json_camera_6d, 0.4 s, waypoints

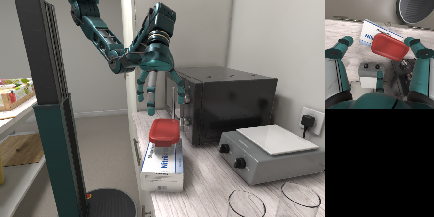R -15 -20 559, 0 95 32, 20 -31 93, 130, tips 0 -77 153, 62 36 154, -62 36 154. Camera 403, 0 -95 -32
{"arm": {"position": [-0.015, -0.020, 0.559], "rotation": [-0.981, -0.061, 0.186, 0.196, -0.310, 0.930], "gripper": 0.130, "thumb": [0.000, -0.077, 0.153], "index": [0.062, 0.036, 0.154], "middle": [-0.062, 0.036, 0.154]}}

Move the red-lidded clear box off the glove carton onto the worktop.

{"arm": {"position": [0.004, -0.004, 0.579], "rotation": [-0.997, -0.025, 0.076, 0.080, -0.316, 0.945], "gripper": 0.137, "thumb": [0.000, -0.077, 0.153], "index": [0.067, 0.038, 0.153], "middle": [-0.067, 0.038, 0.153]}}
